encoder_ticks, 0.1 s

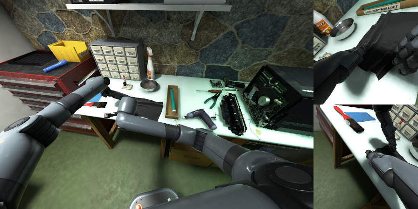R joints 41 15 -55 101 23 -87 68, 514 101 828, -20 15 -97, 98 12 -18, 29, tips 58 103 74, 33 143 96, 6 153 102, -22 144 97. L joints 65 35 -60 54 95 -63 -30, 694 143 808, -20 4 -98, -56 82 15, 29, tips 58 -103 74, 33 -143 97, 6 -153 101, -22 -144 97. Torso joints 599. Base. Head -11 46. Camera 128 -16 1355, 69 -14 -71, -20 -98 0
2511,2217,1417,3198,2307,1058,2822,29,58,103,74,33,143,96,6,153,102,-22,144,97,2793,2450,1370,2660,3126,1331,1703,29,58,-103,74,33,-143,97,6,-153,101,-22,-144,97,599,0,0,2048,1918,2568

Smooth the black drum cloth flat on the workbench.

2565,2180,1388,3116,2301,1068,2905,28,58,103,74,34,143,96,6,152,102,-22,145,97,2803,2433,1361,2631,3123,1316,1702,25,58,-103,74,33,-143,97,6,-145,109,-21,-144,98,599,0,0,2048,1918,2568
